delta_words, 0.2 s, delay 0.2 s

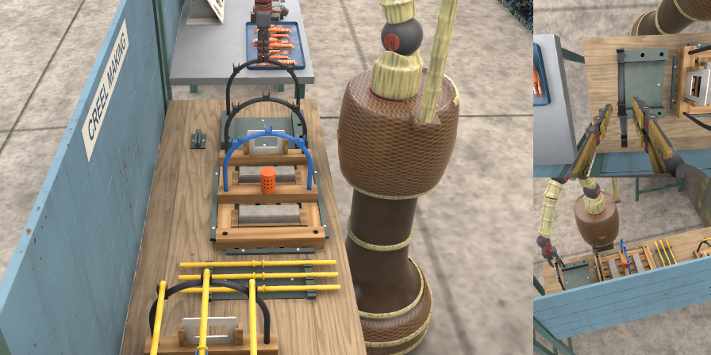R -4 1016 2091, 0 100 0, 4 0 -100, 40. Base. Camera 1324, 1 61 79, 100 -1 0

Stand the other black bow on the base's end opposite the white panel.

R right 1 down 25 near 9 tipaway 1 close 40 B500500500
